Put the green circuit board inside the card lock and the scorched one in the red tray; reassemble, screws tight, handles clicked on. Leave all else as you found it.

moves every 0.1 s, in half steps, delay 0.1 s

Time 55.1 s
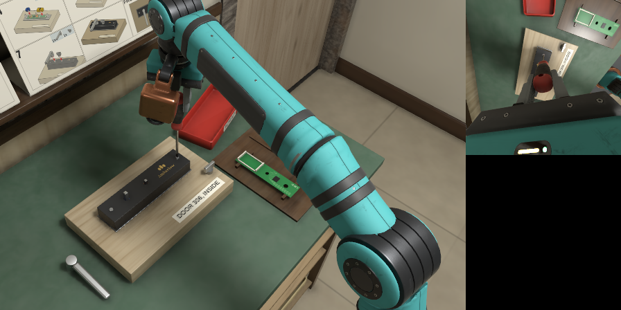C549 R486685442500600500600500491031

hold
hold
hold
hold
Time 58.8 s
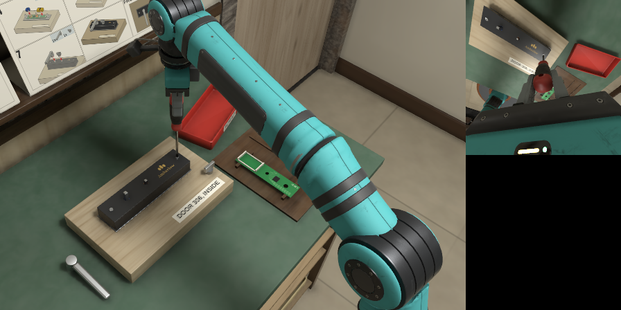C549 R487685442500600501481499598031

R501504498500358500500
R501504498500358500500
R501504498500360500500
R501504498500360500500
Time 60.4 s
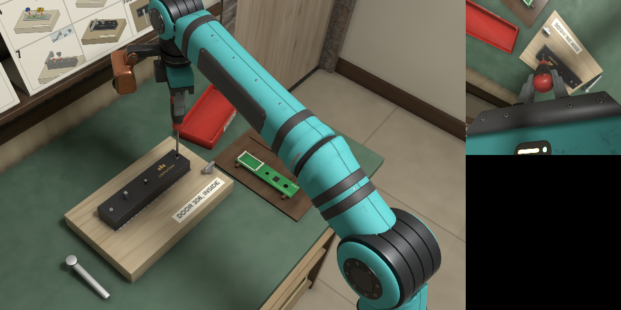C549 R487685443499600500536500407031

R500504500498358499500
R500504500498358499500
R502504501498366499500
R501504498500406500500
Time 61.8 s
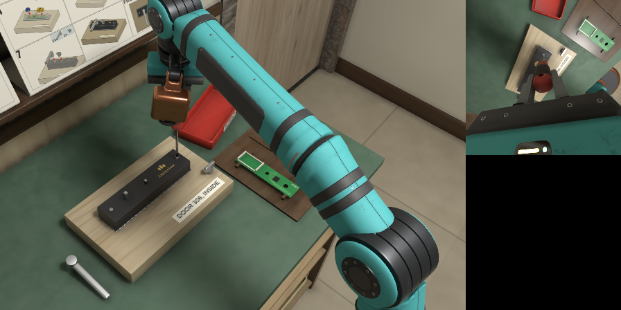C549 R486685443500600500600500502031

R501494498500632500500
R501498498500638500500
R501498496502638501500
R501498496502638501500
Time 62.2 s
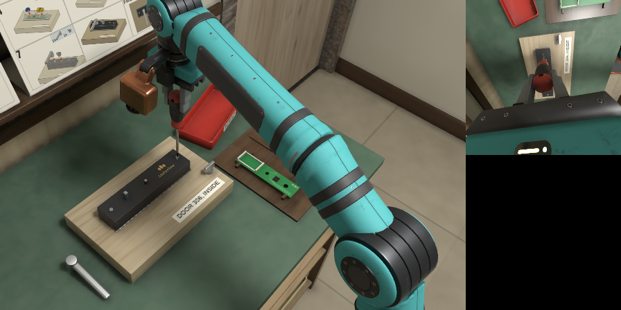C549 R486684443500600500577499437031

R502496497502638501500
R500496500500638500500
R500496500500638500500
R500496500500640500500
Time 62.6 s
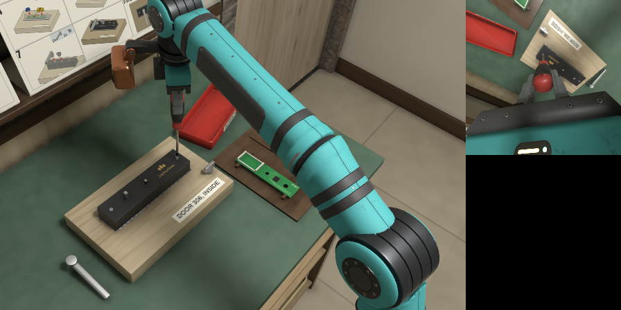C549 R486684443500600500506500400031

R503496500500640500500
R503496500500640500500
R504498498500638500500
R501498496501638498500
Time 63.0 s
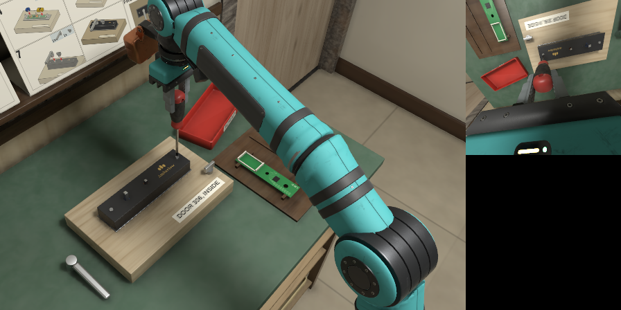C549 R486684443500600499430499429031

R501496496501638498500
R499496494501638498500
R502496497500640500500
R502498497500640500500
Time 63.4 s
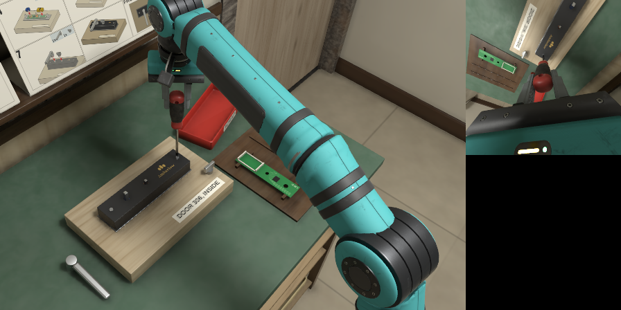C549 R486684443500600500400500504031

R502496497500640500500
R502498497500638500500
R501496496500638500500
R500496497500638500500
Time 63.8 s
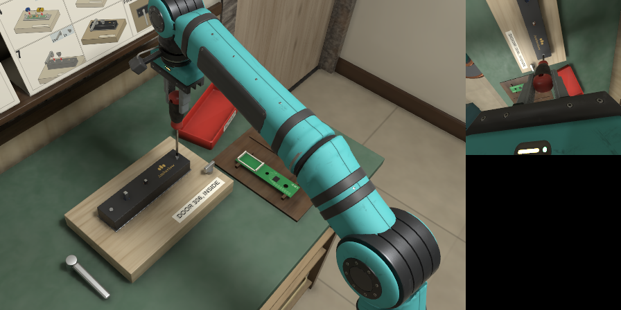C549 R487684442500600500436500577031

R498496499498638499500
R498502499498614499500
R500510497500570500500
R501512498500506500500
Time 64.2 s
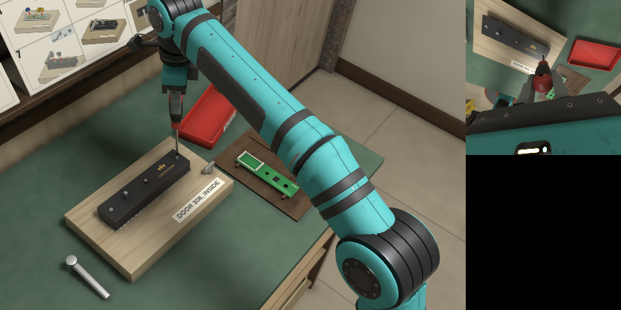C549 R486684442500600500510500600031

R502506497500438500500
R504504498500392500500
R503504500500368500500
R503504500500362500500
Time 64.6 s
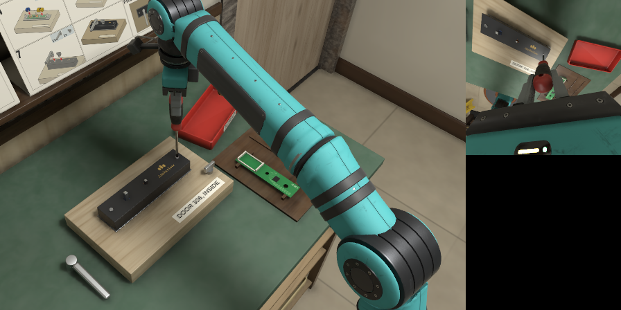C549 R487685442500600500491500600031

R502504501500360500500
R502504501500358500500
R500504500500358500500
R497504498501358498500
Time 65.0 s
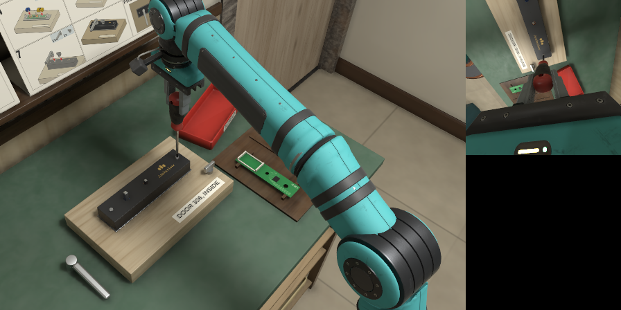C549 R487685443500600500421500562031

R497504498501360498500
R498504499500360500500
R503504500499360502500
R503504500499358502500
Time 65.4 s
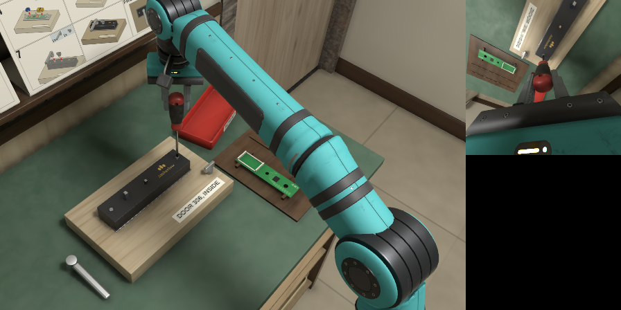C549 R486685443501600500401501483031

R500504497500358500500
R500504497500358500500
R500504497500358500500
R503504500499360502500
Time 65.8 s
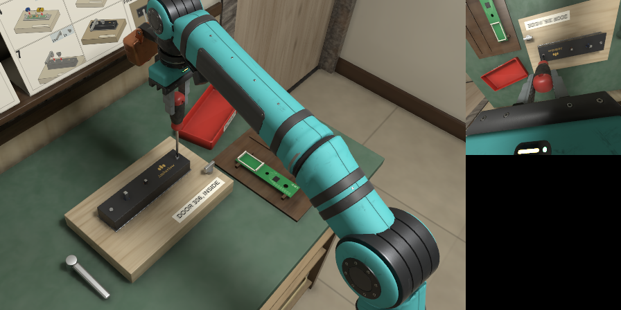C549 R486685443500600500446500416031

R502504497500360500500
R501504498500360500500
R501504498500358500500
R500504500498358499500
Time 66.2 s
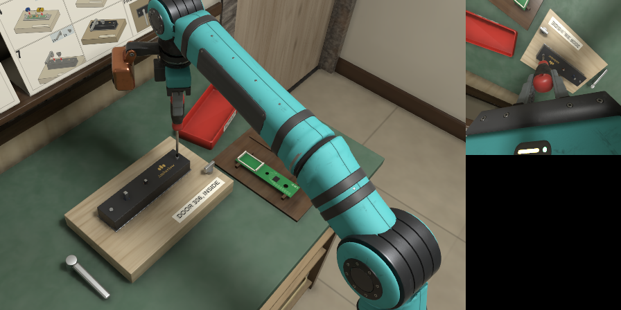C549 R486685442500600501526501403031

R500504500498358499500
R501504496501360498500
R501504498500360500500
R501504498500384500500
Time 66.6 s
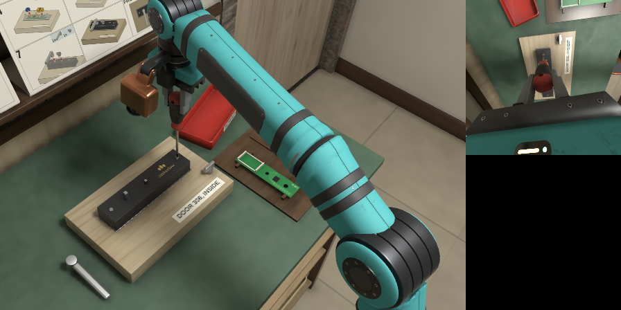C549 R486685443500600500589500454031

R500504500498428499500
R501504498500468500500
hold
hold
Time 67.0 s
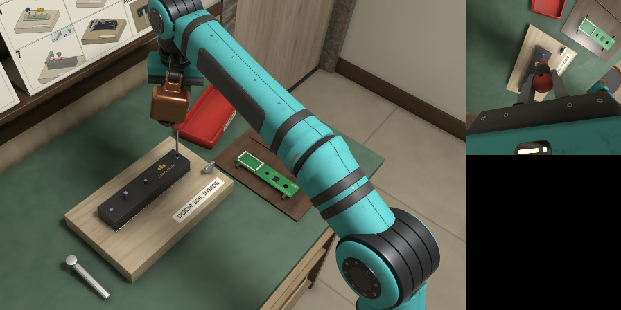C549 R486685443500600500600500503031

hold
R500486497500502500500
R499468494500508500500
R490450486500528500500
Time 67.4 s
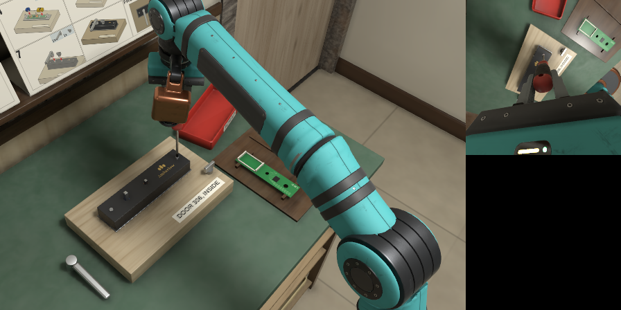C549 R486685442500600500600500504031

R483444476500552500500
R474458464500582500500
R465474456500602500500
R462488450500614500500
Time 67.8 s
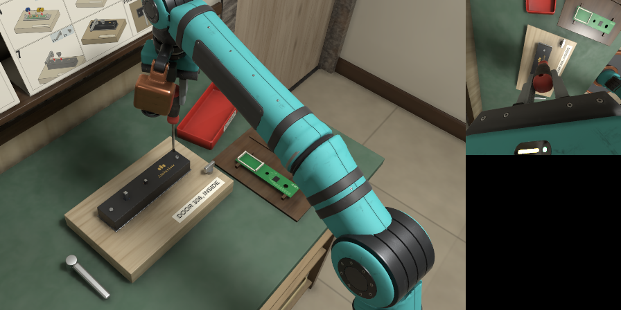C549 R484678440500600500597500477031

R460494449500620500500
R460498449500620500500
R460500449500620500500
R459500451500620500500
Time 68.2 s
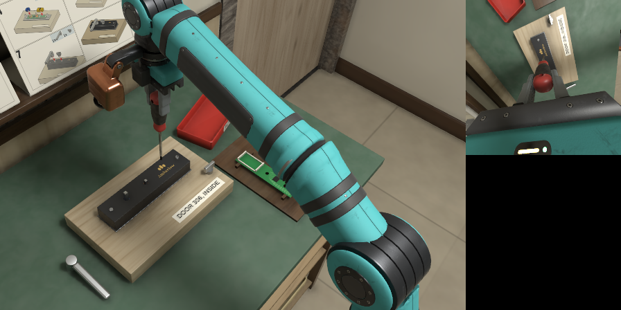C549 R477676431501600500560500420031

R461500448502622501500
R463500449502622501500
R464500447502620501500
R465500453499620502500
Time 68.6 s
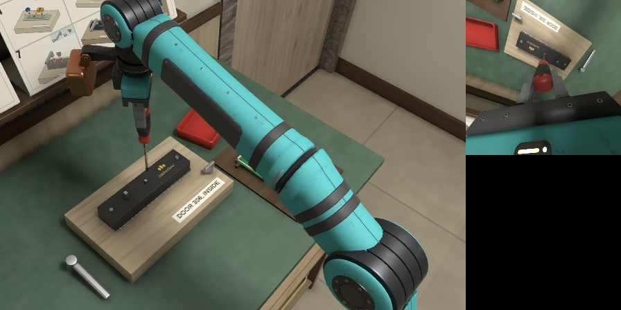C549 R470677423501600500492500400031

R464500454499620502500
R462500453500620500500
R462500450500620500500
R463500449500620500500
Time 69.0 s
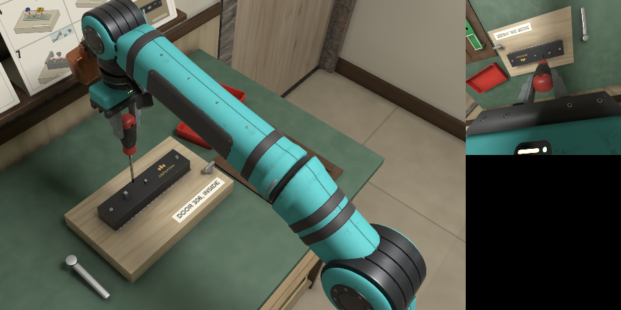C549 R463678415500600499428500430031

R464502450500620500500
R468508452500612500500
R471516457500600500500
R481528469500572500500
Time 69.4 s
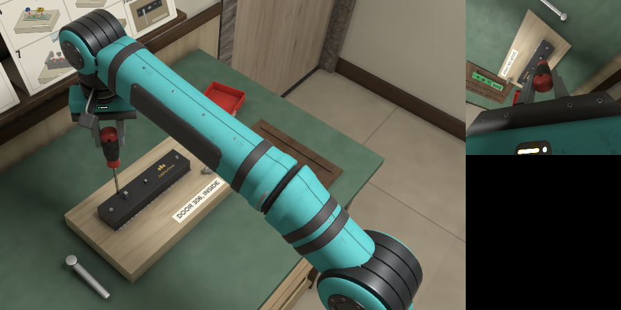C549 R456679407500600500400500494031

R490532480500546500500
R495526489
R499512494500508500500
hold
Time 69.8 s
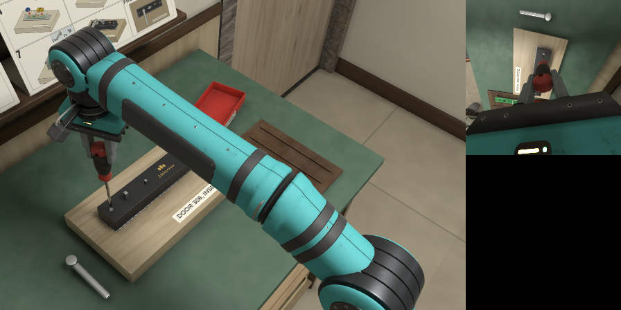C549 R453684403500600500404500528031

hold
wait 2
R503496500500502500500
R503496502
hold
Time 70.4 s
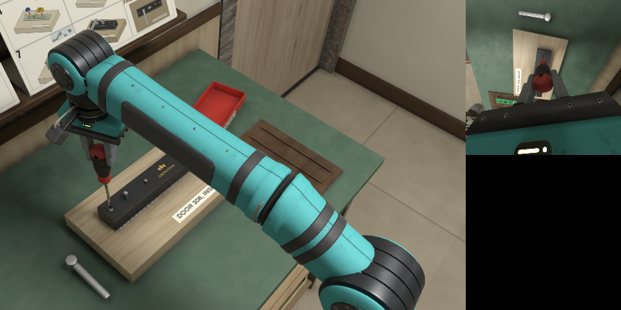C549 R453684402500600500404500529031

hold
R503498500
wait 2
R503498500
R503502500
R503508500
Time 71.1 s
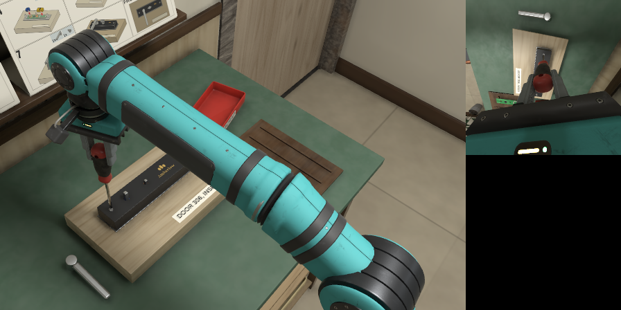C549 R453685403500600500404500529031

R503512500
R503510500
hold
hold
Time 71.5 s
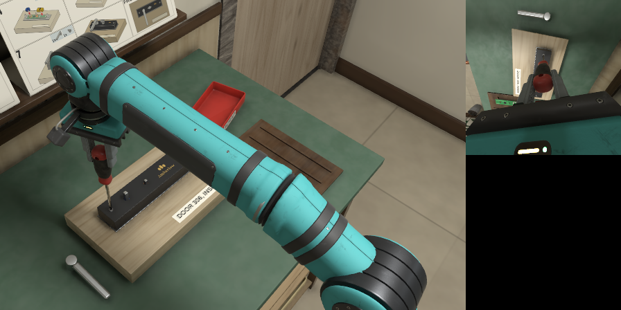C549 R453686403499600500404499529031

hold
hold
R501506498501492498500
R501506498501454498500
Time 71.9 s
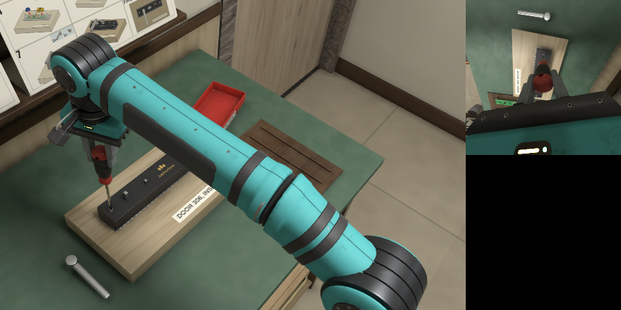C549 R453686403500600500404500529031

R503506500500410500500
R500506503498376499500
R500506503498364499500
R502506501500360500500
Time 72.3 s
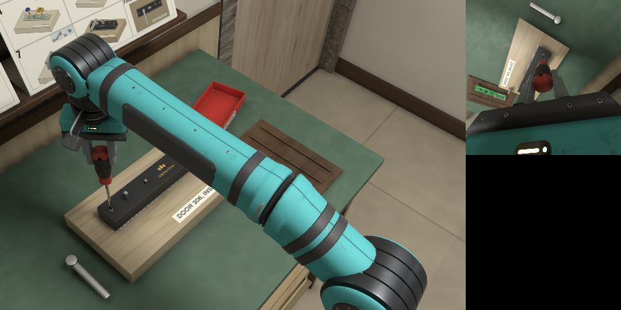C549 R453686403500600500401500488031

R501506498500360500500
R501506498500360500500
R501506498500360500500
R501504498500360500500
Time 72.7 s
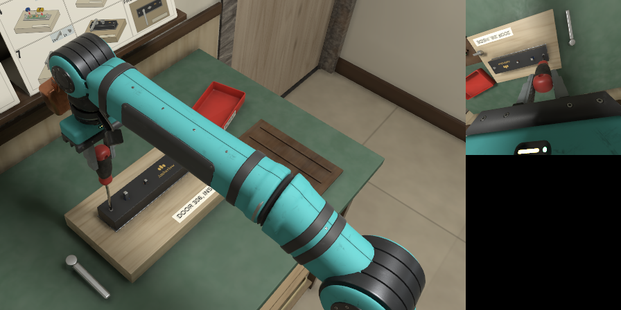C549 R453686403500600500442500419031

R502504497500358500500
R500504500498358499500
R501504498498360499500
R501504498498360499500
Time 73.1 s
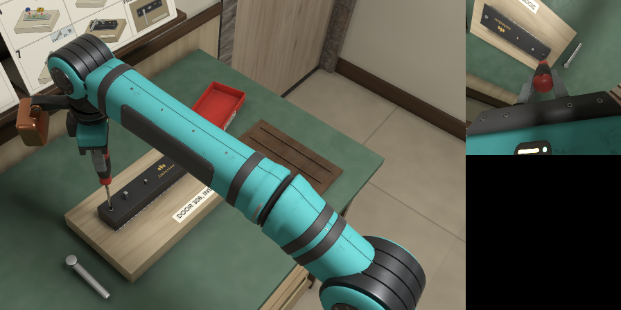C549 R453686403500600501522501402031

R506504499499360502500
R501504498498360499500
R503504500498360499500
R503504500498360499500
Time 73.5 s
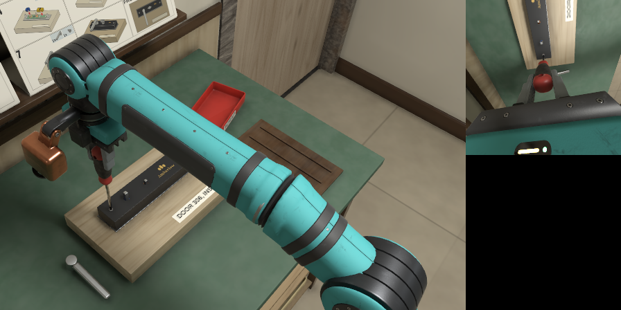C549 R453686403499600501587501451031

R503504500498368499500
R503506500498406499500
hold
hold
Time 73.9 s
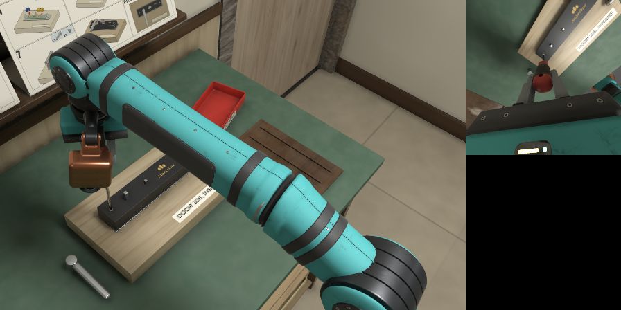C549 R453686403500600500597500524031

R504506498500496500500
hold
hold
hold
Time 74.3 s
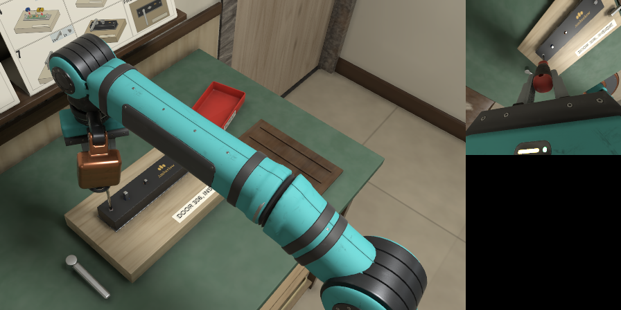C549 R453686402499600500595500531031

R503498500
R502490501498508499500
R502490501498546499500
R503488500500590500500
